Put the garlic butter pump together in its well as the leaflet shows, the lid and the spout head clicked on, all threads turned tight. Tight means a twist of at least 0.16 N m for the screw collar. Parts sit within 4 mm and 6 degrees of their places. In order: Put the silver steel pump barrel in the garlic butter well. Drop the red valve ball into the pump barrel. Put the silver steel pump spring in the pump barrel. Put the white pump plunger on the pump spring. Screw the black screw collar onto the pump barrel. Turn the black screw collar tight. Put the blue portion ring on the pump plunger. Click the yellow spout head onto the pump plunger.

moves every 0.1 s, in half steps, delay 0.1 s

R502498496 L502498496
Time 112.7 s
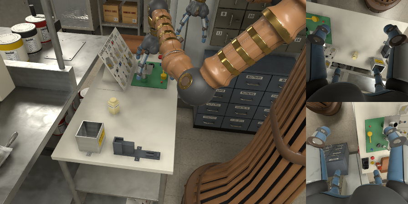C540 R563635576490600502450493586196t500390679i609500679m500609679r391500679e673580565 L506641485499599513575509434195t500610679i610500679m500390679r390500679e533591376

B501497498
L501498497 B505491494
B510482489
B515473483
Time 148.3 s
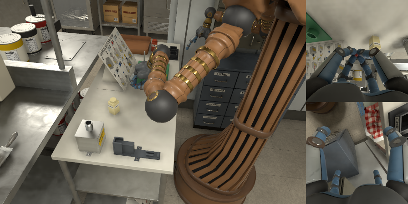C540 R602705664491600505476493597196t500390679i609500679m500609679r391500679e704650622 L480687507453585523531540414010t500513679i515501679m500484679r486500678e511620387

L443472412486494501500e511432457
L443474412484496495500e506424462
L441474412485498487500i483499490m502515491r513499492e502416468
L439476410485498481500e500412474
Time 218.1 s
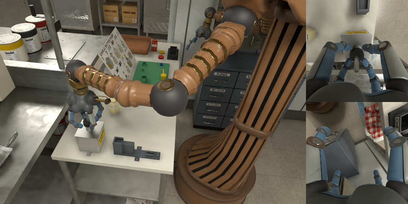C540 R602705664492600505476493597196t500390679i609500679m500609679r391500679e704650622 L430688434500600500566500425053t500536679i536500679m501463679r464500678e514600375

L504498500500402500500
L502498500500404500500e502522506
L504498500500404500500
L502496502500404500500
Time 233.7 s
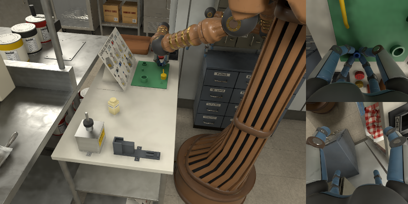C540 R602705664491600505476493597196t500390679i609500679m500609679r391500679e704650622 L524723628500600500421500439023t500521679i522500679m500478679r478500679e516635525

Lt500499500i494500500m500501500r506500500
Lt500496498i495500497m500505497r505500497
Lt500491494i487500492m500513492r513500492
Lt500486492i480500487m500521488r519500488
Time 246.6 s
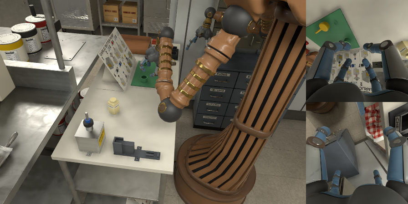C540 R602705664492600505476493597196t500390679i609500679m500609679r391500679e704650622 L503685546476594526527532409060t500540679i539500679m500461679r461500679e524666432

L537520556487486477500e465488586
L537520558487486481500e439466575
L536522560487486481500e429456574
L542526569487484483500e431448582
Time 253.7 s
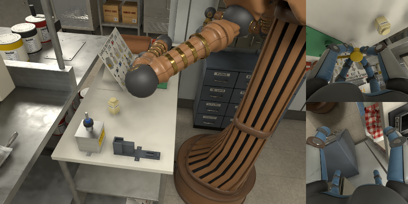C540 R602705664491600505476493597196t500390679i609500679m500609679r391500679e704650622 L482677517454585527482520404034t500526677i528500678m500472679r474500678e493603399

L455468421473522512500
L455468421471524510500
L453468421471524508500
L451468421472524504500e519378479
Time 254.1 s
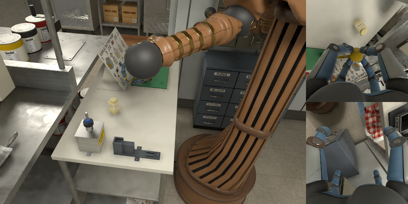C540 R602705664491600505476493597196t500390679i609500679m500609679r391500679e704650622 L472671500450585518463499407034t500526677i528500678m500472679r474500678e495579390

L451468419472524496500e523368491
L449468419473522490500
L451470421475522482500
L450472423477520479500e530418498
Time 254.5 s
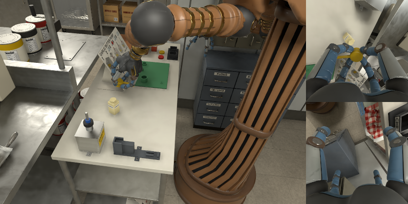C540 R602705664492600505476493597196t500390679i609500679m500609679r391500679e704650622 L460665482456589509447482417034t500526677i528500678m500472679r474500678e500552387

L452472425481520475500e528442498
L454476425484520469500e518444507
L450474427488518469500e512462507
L448476427492518469500e511518481
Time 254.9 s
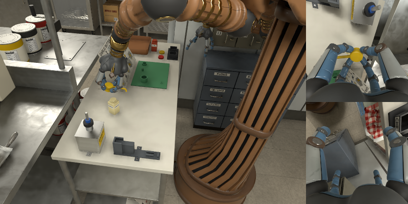C540 R602705664492600505476493597196t500390679i609500679m500609679r391500679e704650622 L450660466475597501432483429034t500526677i528500678m500472679r474500678e507536387

L447478419496520472500e513570457
L445482409498520474500t500476486m502540473r535499477e508570462
L445490407499518480500e501544482
L449496413499516486500
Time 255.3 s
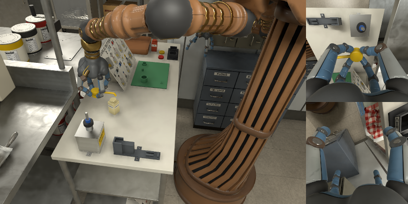C540 R602705664492600505476493597196t500390679i609500679m500609679r391500679e704650622 L437655448495600500420496440034t500526677i528500678m500472679r474500678e510544380

L462508432498514492500
L475520454498512498500
L487528475e492520502
L496528492e490514505
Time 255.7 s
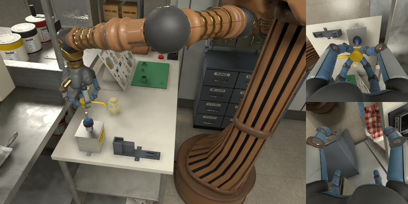C540 R602705664492600505476493597196t500390679i609500679m500609679r391500679e704650622 L429658435501600501414501448034t500526677i528500678m500472679r474499678e509551378

L502518500
hold
Li462497475
hold
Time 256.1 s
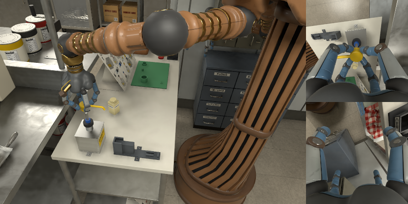C540 R602705664492600505476493597196t500390679i609500679m500609679r391500679e704650622 L429662434500600500414500448034t500526677i528500678m500472679r474499678e508553378

hold
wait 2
L504498502
L506498504
hold
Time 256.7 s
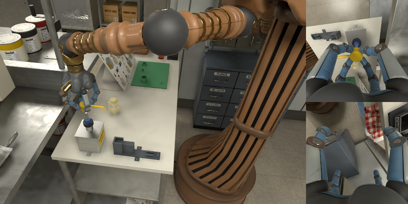C540 R602705664492600505476493597196t500390679i609500679m500609679r391500679e704650622 L429662434500600500414500448034t500526677i528500678m500472679r474499678e508553378

hold
hold
L502512500
L502526500
L504528498
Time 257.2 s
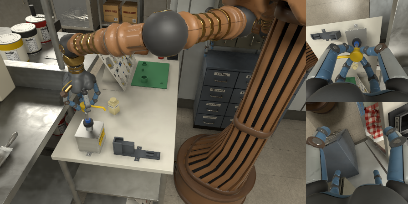C540 R602705664492600505476493597196t500390679i609500679m500609679r391500679e704650622 L429664435500600500414500448034t500526677i528500678m500472679r474499678e508554378

L504522498
L504518500e492508506
L502514502
hold
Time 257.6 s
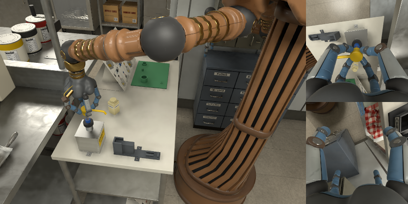C540 R602705664492600505476493597196t500390679i609500679m500609679r391500679e704650622 L429669435500600500414500448034t500526677i528500678m500472679r474499677e507557378

Lt501477486i462496475r534500478
hold
L504502498
L504504498
L502510500
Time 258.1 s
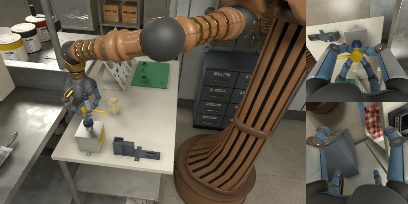C540 R602705664492600505476493597196t500390679i609500679m500609679r391500679e704650622 L429669435500600500414500448034t500526677i528500678m500472679r474500677e507558379

L502518500
L502524500
L502528498
L502522498t500476486i462500476m500539475r536500477
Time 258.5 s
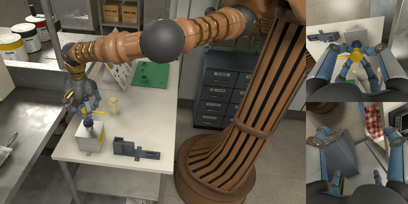C540 R602705664491600505476493597196t500390679i609500679m500609679r391500679e704650622 L429671435500600499414500448034t500526677i528500678m500472678r474500677e506559379

L504520500
L504510500
L502498498
L502490498e502490500
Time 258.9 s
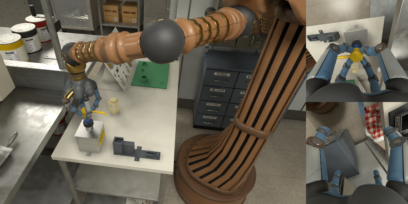C540 R602706664492600505476493597196t500390679i609500679m500609679r391500679e704650622 L429671435500600499414500448034t500526677i528500678m500472678r474500677e506559379

L504484500e500488502
L504488500e500492502
L504502500
hold
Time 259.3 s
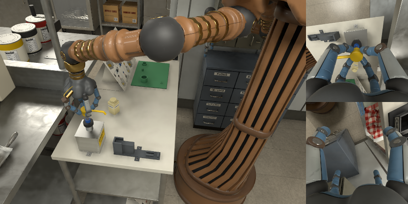C540 R602705664492600505476493597196t500390679i609500679m500609679r391500679e704650622 L429670435500600500414500448034t500526677i528500678m500472678r474500678e507558379

Lt500480489i469500482m500532481r530500482
Lt500483491i472500485m500528484r526500485
hold
Lt500487493i479500489m500522489r520500489
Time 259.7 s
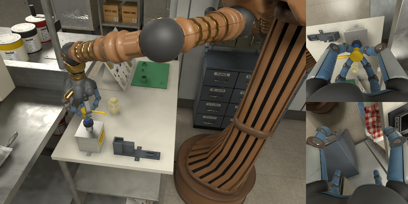C540 R602705664492600505476493597196t500390679i609500679m500609679r391500679e704650622 L429671435500600500414500448035t500526678i528501678m500472678r474500678e507558379

Lt500495498i492500497m500508497r507500497
L502496500t500500499i500499500m500499500r499500500
Lt500501500i501500500m500499500
Lt500501499i501500499m500499499r499500499
Lt500502499i502500499m500499499r499500499
Lt500506500i505500500m500495500r494500500
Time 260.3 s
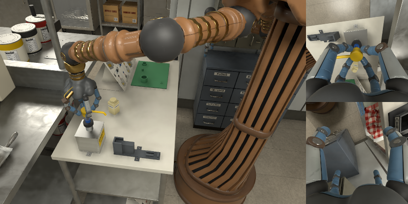C540 R602705664492600505476493597196t500390679i609500679m500609679r391500679e704650622 L429670435500600500414500448040t500529678i531500679m500469679r471500678e507558379

Lt500508501i508500500m500492500r491500501
Li506500500m500494500
Lt500504501
L504494500
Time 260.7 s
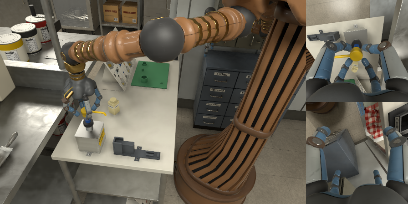C540 R602705664492600505476493597196t500390679i609500679m500609679r391500679e704650622 L429670435500600500414500448054t500536678i537500678m500463679r463500679e507558379

L504476500
L504456500
L506444500500498504500e512464497
L510438503499498512500e523454491
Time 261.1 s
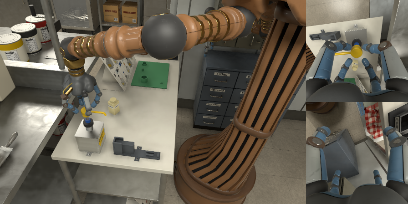C540 R602705664492600505476493597196t500390679i609500679m500609679r391500679e704650622 L429664435500600500415500448055t500537679i538500678m500462679r462500679e508556378

L520436503497500522500e541442482
L534440504494500532500
L540448506494500536500
L542456506494500536500
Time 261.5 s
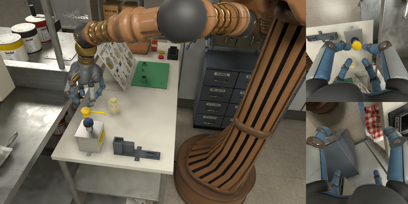C540 R602705664492600505476493597196t500390679i609500679m500609679r391500679e704650622 L433651435481598496417482448055t500537679i538500678m500462679r462500679e517543374

L542464506494500536500
L544468509494502536500
L548474509496502532500
L550480507496500526500
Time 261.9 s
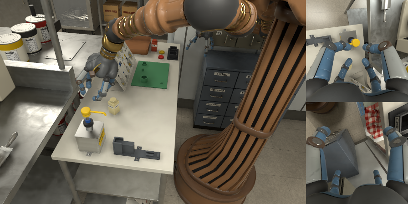C540 R602705664492600505476493597196t500390679i609500679m500609679r391500679e704650622 L441643437455589493424458450055t500537679i538500678m500462679r462500679e529534369

L542494504497500520500
L528506504497500514500
L514508503
L506504500500500502500
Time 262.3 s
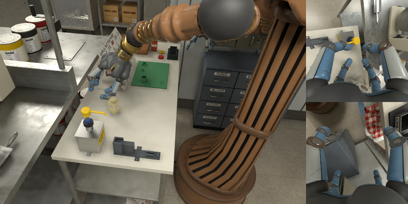C540 R602705664492600505476493597196t500390679i609500679m500609679r391500679e704650622 L449642438444582491431447451055t500537679i538500678m500462679r462500679e536537364

hold
hold
hold
hold
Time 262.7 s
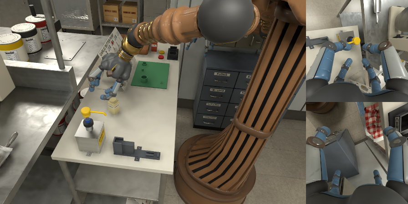C540 R602705664492600505476493597196t500390679i609500679m500609679r391500679e704650622 L449643438443582491431447451055t500537679i538500678m500462679r462500679e536538364

hold
hold
hold
hold
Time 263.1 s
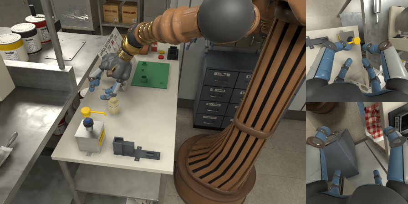C540 R602705664492600505476493597196t500390679i609500679m500609679r391500679e704650622 L449643438443582491431447451055t500537679i538500678m500462679r462500679e536538364

hold
hold
hold
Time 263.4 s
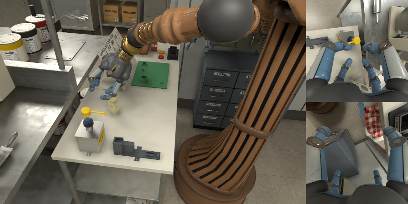C540 R602705664492600505476493597196t500390679i609500679m500609679r391500679e704650622 L449643438443582491431447451055t500537679i538500678m500462679r462500679e536538364

hold
hold
L502498500
done
